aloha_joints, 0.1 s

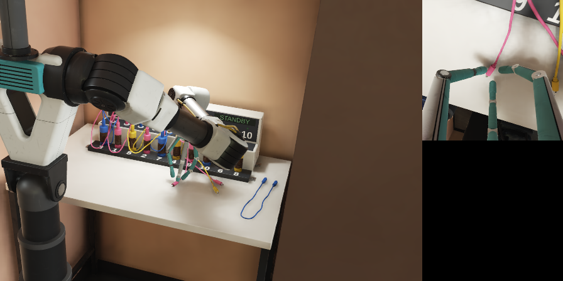R joints 41 42 -51 99 70 -103 151, 491 -235 34, -24 10 -96, -26 -96 -3, 27, tips 0 -20 200, 17 10 200, -18 10 200. Torso joints 494. Base. Camera -886 -646 864, 88 19 -43, 25 -97 8
[0.722, 0.725, -0.888, 1.736, 1.228, -1.798, 2.630, 0.16, 0.000, -0.020, 0.200, 0.017, 0.010, 0.200, -0.018, 0.010, 0.200, 0.494, 0.000, 0.000, 0.000]

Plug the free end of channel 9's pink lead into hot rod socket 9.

[0.718, 0.725, -0.892, 1.737, 1.222, -1.795, 2.629, 0.15, 0.000, -0.020, 0.200, 0.017, 0.010, 0.200, -0.017, 0.010, 0.200, 0.494, 0.000, 0.000, 0.000]
